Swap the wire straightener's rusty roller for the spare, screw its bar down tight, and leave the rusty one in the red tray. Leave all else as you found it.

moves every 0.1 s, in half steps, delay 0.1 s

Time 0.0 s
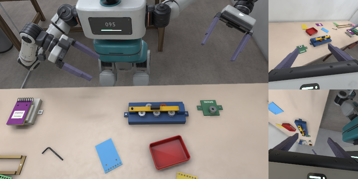C554 R451639382578561488509509599128e356655414 L580628386449554433414466538128e590615499

hold
R500496500 L500496500
R500484500e500484500 L500486500e500484500
R500470500e500470502 L500470500e500468500
R500458500e500458500 L500458500e500458500
R500450500e500452496 L500450500e500456498
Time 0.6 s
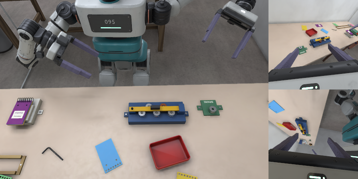C554 R451632382578561488509509599128e356649414 L580622386449554433414466538128e591609499

R500450500e500454496 L500450500e500456498
R500456500e502458498 L500454500e500458500
R500456500e500458500 L500456500e500458500
R500460500e500458502 L500460500e500458500
R500458500e500458500 L500458500e500458500
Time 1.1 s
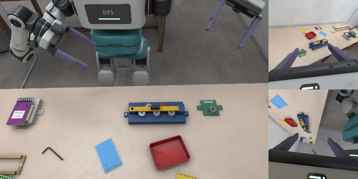C554 R451619382578561488509509599128e356636413 L580609386449554433414466538128e591597499

R500460500e500458500 L500460500e500458500
R500460500e500460500 L500460500e500460500
R500464500e498462502 L500464500e500462502
R500472500e498468506 L500472500e498464502
R500486500e497482508 L500486500e498478504
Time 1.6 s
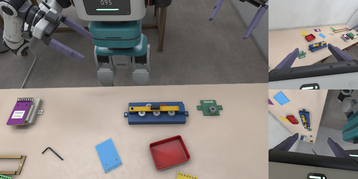C554 R451609382578561488509509599128e356625414 L580599386449554433414466538128e591586499

hold
hold
hold
hold
hold
B505500507
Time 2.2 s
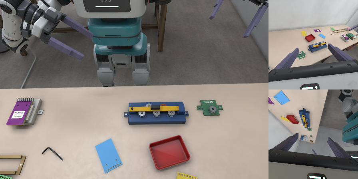C554 R451609382578561488509509599128e356625415 L580598386449554433414466538128e590585499

B515500522
B524501535
L502502496 B525501537
R502500498 B518500526
L500498504
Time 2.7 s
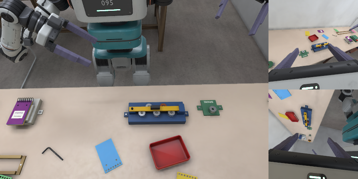C554 R459609370579561495499509600128e362625393 L588599388456554428411466529128e586585501

hold
R498498504 L498498502
hold
hold
hold
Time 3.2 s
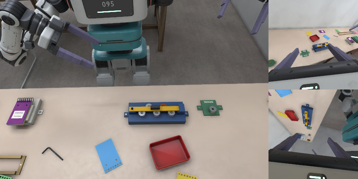C554 R460609370579561496498509600128e362625393 L588598388456554428411466529128e587585501

hold
R506508494504508504462 L494508494500506498462
R515518485509520509500 L485518487500512494500
R526530478517532515500 L472534474501522490500
R532540472521540519500 L458548463499534484500
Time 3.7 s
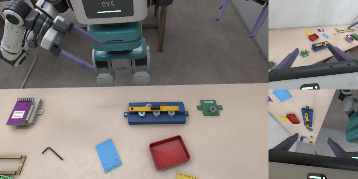C554 R464614367572569488516500599122e364622390 L583604384450557434413471541100e590586498

R534544468523544520500 L451560455499542480500
R532544468523546520500 L447568450500546478500
R532542470523546522500 L445568448500548478500
R532542472523546522500 L445570450500548478500
R532544472523546520500 L445570450500548476500
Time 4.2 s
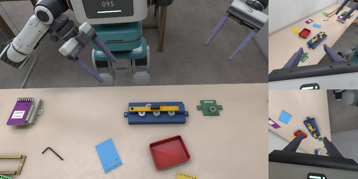C554 R472625359551584479553488584090e379614378 L570621372440567457433486573090e602588474

R532542474525546520500e562462468 L447570450500546476500
R532542474525546520500e560454472 L449568448500546478500
R532542476523546522500e560452476 L449568448500548478500
R532542478523546522500e563448480 L449570450500548476500
R532540478523546520500e571454485 L451568451498546478500
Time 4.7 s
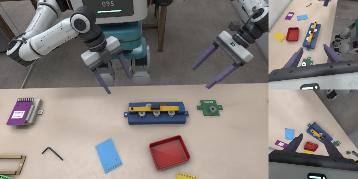C554 R481637352523596484586488549090e397602371 L555640358442580485472497596090e606596441

R532538478523544520500e577470491 L455562453497542480500
R533540480523544520500e580468495 L463552459499536482500
R529548480519540517500e576478499 L474536472499526486500
R523552484515534515500 L485522483499514492500
R515542491509520509500 L493508491498506496500
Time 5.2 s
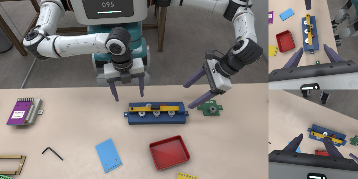C554 R490651346500600500600500508090e418596370 L547653348453588501502500600090e600602419

R506532498
R502516500
hold
R500500498
hold
R500502500500500500460
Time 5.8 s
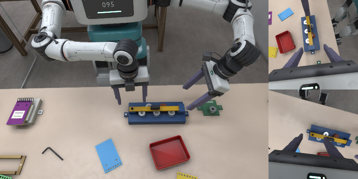C554 R490654346500600500600500507090e420598371 L546653348453588501502500600090e600602419

R500512500500500500460
R498524498500498500460
R496538496500498500460
R498546496500498500462
R500540496500498500500
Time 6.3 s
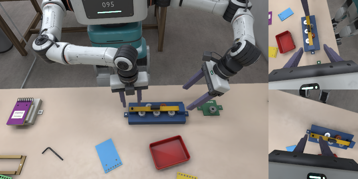C554 R490663345500600500600500509025e420602371 L546653348453588501502500600090e600602419

R500528498500498500500
R500518498
R498514500
R498510500
R500504500
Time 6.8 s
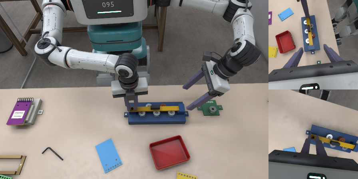C554 R490667345500600500600500509020e419604371 L546653348453588501502500600090e600602419

hold
R500500500500500500480
hold
hold
hold
hold
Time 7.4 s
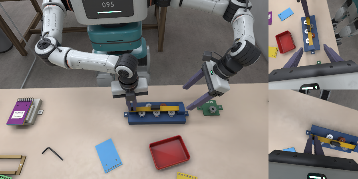C554 R490667345500600500600500509008e419604371 L546653348453588501502500600090e600602419

hold
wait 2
R500500500500454500500
R500500500500410500500
R500500500500396500500
R500500500500394500500
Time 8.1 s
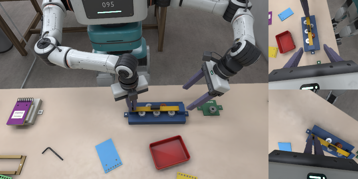C554 R490667345500600500581500559008e419603371 L546653348453588501502500600090e600602419

R500500500500394500500
R500500500500394500500
R500500500500394500500
R500500500500394500500
R500500500500392500500
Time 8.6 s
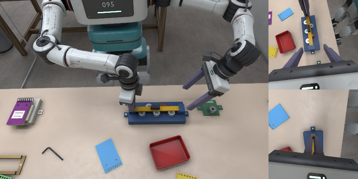C554 R490667345500600500503500600008e419601371 L546653348453588501502500600090e600602419

R500500500500392500500
R500500500500394500500
R500500500500394500500
R500500498500394500500
R500500498500394500500
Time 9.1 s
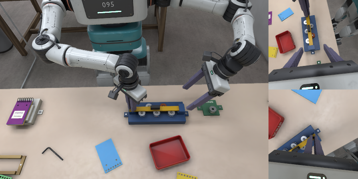C554 R490667345500600500416500554008e419600371 L546653348453588501502500600090e600602419

R500500498500394500500
R500500498500394500500
R500500498500394500500
R500500498500394500500
R500500498500394500500
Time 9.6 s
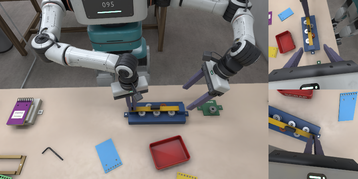C554 R490667345500600500410500457008e419599371 L546653348453588501502500600090e600602419

R500500498500400500510
R500500498500434500509
R502500498500472500500
R500502500
hold
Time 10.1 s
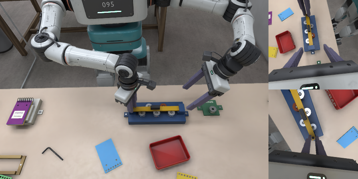C554 R490667345500600500451500413018e419599371 L546653348453588501502500600090e600602419

R500500500500500500500
R500500500
hold
hold
R500500500500546500500
R500500500500592500500
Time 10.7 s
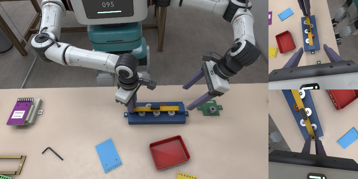C554 R490667345500600500431500427017e419599371 L546653348453588501502500600090e600602419

R500500500500606500500e496510502
R500500500500608500500
R500502500500608500500
R500500500500608500500
R500500500500608500500
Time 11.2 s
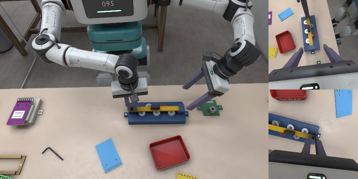C554 R490667345500600500402500521017e419600371 L546653348453588501502500600090e600602419

R500500500500608500500 L500500500
R500500500500608500500
R500500500500608500500
R500500500500608500500
R500500500500606500500
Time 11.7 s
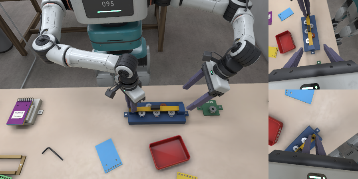C554 R490667345500600500468500595017e419601371 L546653348453588501502500600090e600602419

R500500500500606500500
R500500500500608500500
R500500500500608500500
R500500500498608500500
R500500500498608500500e502512500
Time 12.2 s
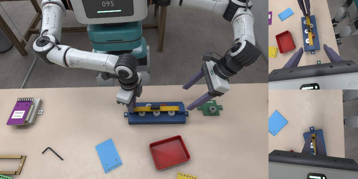C554 R490667345500600500556500583017e419602371 L546653348453588501502500600090e600602419

R502500500500608500500
R500502500500608500500
R500500500500608500500
R500500500500608500500
R500500500500608500500
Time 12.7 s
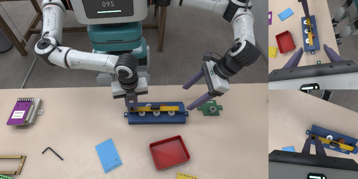C554 R490667345500600500600500494017e419605371 L546653348453588501502500600090e600602419

R500500500500608500500
R500500500500608500500
R500500500500606500500
R500500500500606500500
R500500502500608500500
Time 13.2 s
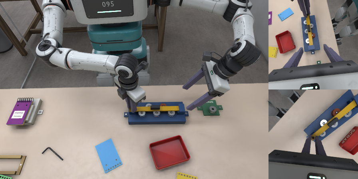C554 R490667345500600500547500412017e420606371 L546653348453588501502500600090e600602419

R500500502500602500483
R500500500500566500500
R500500500500528500500
hold
hold
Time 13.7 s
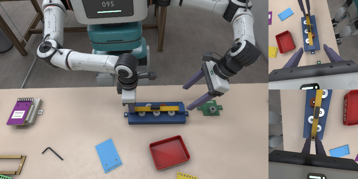C554 R490667345500600500497500400009e420608372 L546653348453588501502500600090e600602419

hold
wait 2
R500500500500454500500
R500500500500410500500
R500500500500394500500
R500500500500392500500e500500500
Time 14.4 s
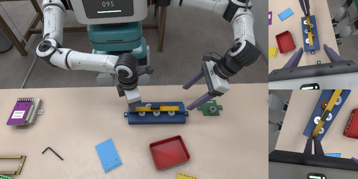C554 R490667345500600500558500418009e419606371 L546653348453588501502500600090e600602419

R500500500500392500500
R500500500500394500500
R500500500500394500500
R500500500500392500500
R500500500500392500500
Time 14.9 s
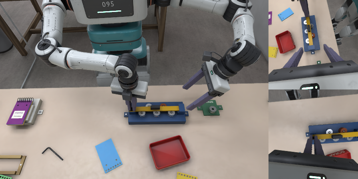C554 R490667345500600500600500497009e419605371 L546653348453588501502500600090e600602419

R500500500500392500500
R500500500500392500500
R500500500500394500500
R500500500500394500500
R500500500500392500500
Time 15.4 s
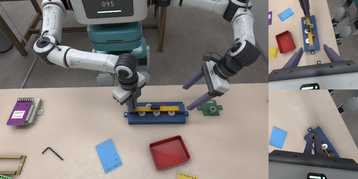C554 R490667345500600500555500584009e419602371 L546653348453588501502500600090e600602419

R500500500500392500500
R500500500500392500500
R500500500500392500500
R500500500500394500500
R500500500500394500500
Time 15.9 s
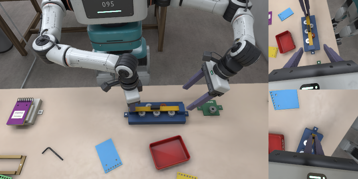C554 R490667345500600500457500590009e419601371 L546653348453588501502500600090e600602419

R500500500500392500500
R500500500500392500500
R500500500500392500500
R500500500500392500500
R500500500500392500500
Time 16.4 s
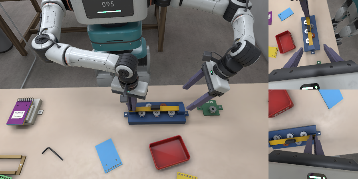C554 R490667345500600500400500499009e419599371 L546653348453588501502500600090e600602419

R500500500500394500500
R500500500500394500500
R500500500500392500500
R500500500500398500510
R500500500500434500508
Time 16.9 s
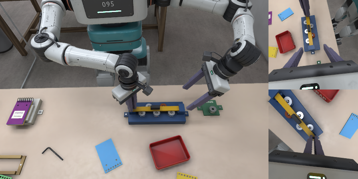C554 R490667345500600500444500417009e419598371 L546653348453588501502500600090e600602419

R500500500500472500500
hold
hold
hold
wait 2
R500500500500546500500
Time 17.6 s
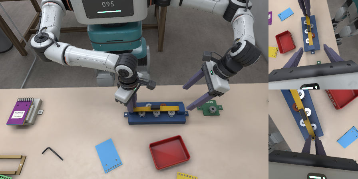C554 R490667345500600500449500414017e419598371 L546653348453588501502500600090e600602419

R500500500500590500500
R500500500500606500500e502508500
R500500500500608500500
R500502500500608500500
R500502500500608500500
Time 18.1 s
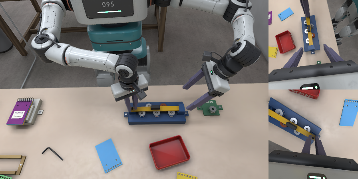C554 R490667345500600500402500482017e419600371 L546653348453588501502500600090e600602419

R500500500500608500500
R500500500500606498500
R500500500500606498500
R500500500500608500500
R502500500500608500500
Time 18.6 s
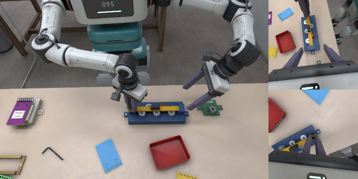C554 R490667345500600500441500581017e419600371 L546653348453588501502500600090e600602419

R502500500500608500500e500512502
R500500500500608500500
R498502500500608500500
R500500500500606500500
R500500500500606500500
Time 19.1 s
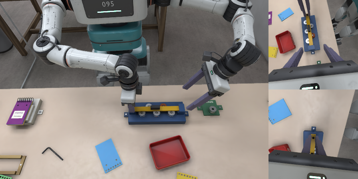C554 R490667345500600500530500595017e419602371 L546653348453588501502500600090e600602419

R500500500500608500500
R500500500500608500500
R500500500500608500500
R500500500500608500500
R500500500500608500500
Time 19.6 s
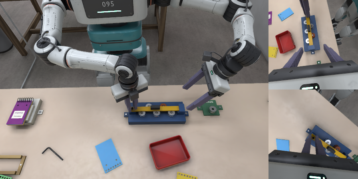C554 R490667345500600500599500514017e419604371 L546653348453588501502500600090e600602419

R500500500500606500500
R500500500500606500500
R500500500500608500500
R500500500500608502500
R500500500500608502500e508512503
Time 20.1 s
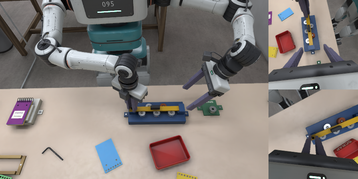C554 R490667345500600500563500423017e420605371 L546653348453588501502500600090e600602419

R500500500500608500500
R500502500500600500483
R500500500500566500500
R500500500500528500500
hold
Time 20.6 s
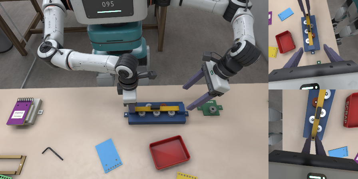C554 R490667345500600500498500400009e420608372 L546653348453588501502500600090e600602419

hold
R500500500500500500500
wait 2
R500500500500454500500
R500500500500408500500
R500500500500394500500
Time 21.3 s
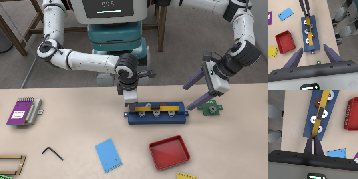C554 R490667345500600500530500405008e420607372 L546653348453588501502500600090e600602419

R500500498500394500500
R500500498500392500500
R500500498500392500500
R500500498500394500500
R500500498500394500500
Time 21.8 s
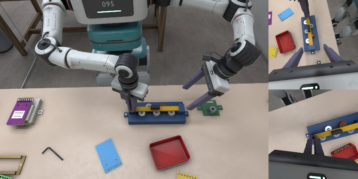C554 R490667345500600500597500476008e419604371 L546653348453588501502500600090e600602419

R500500498500392500500
R500500498500392500500
R500500498498392500500
R500500498498394500500
R500500498500394500500
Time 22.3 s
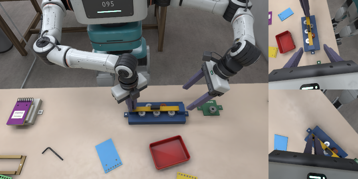C554 R490667345500600500571500570008e419602371 L546653348453588501502500600090e600602419

R500500498500392500500
R500500498500392500500
R502500498500392500500
R502500500500392500500
R502500500500394500500
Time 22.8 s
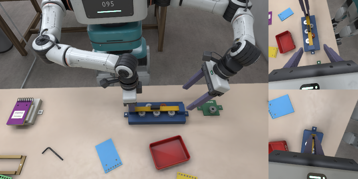C554 R490667345500600500466500594008e419601371 L546653348453588501502500600090e600602419

R500500500500394500500e500504500
R500500500500392500500
R500500500500392500500
R502500500500392500500
R500500500500392500500
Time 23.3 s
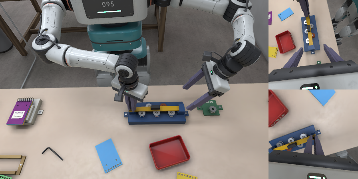C554 R490667345500600500405500530008e419600371 L546653348453588501502500600090e600602419

R500500500500392500500
R500500500500394500500
R500500500500394500500
R500500500500392500500
R500500500500398500510
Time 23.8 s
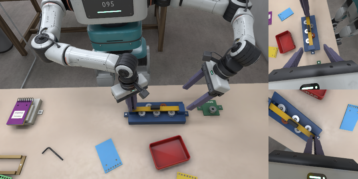C554 R490667345500600500432500427008e419599371 L546653348453588501502500600090e600602419

R500500500500434500509
R500500500500472500500
hold
hold
hold
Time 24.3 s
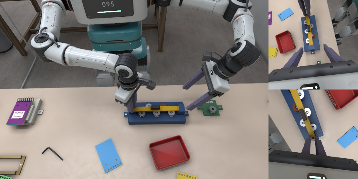C554 R490667345500600500449500414017e419599371 L546653348453588501502500600090e600602419

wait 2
R500500500500546500500
R500500500500590500500
R500500500500606500500
R500500500500608500500
R500500500500608500500
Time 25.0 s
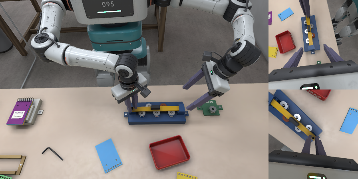C554 R490667345500600500407500463017e419599371 L546653348453588501502500600090e600602419

R500500500500608500500
R500502500500606500500
R500502500500606498500e498510500
R500500500500608498500
R500500500500608500500
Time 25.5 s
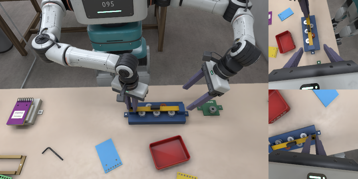C554 R490667345500600500426500568017e419601371 L546653348453588501502500600090e600602419

R500500500500608500500
R500500500500608500500
R500500500500608500500
R500500500500606500500
R500500500500606500500
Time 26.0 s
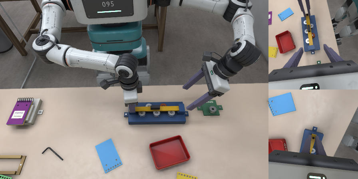C554 R490667345500600500510500600017e419601371 L546653348453588501502500600090e600602419

R500500500500608500500
R500500500500608500500e498512502
R500500500500608500500
R500500500500608500500
R500500500498608500500
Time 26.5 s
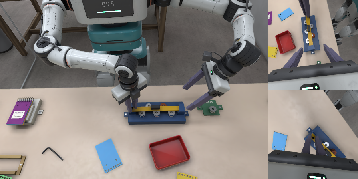C554 R490667345500600500590500543017e419603371 L546653348453588501502500600090e600602419

R500500500498606500500
R500500500500606500500
R500500500502608500500
R500500500500608500500
R500500500500608500500
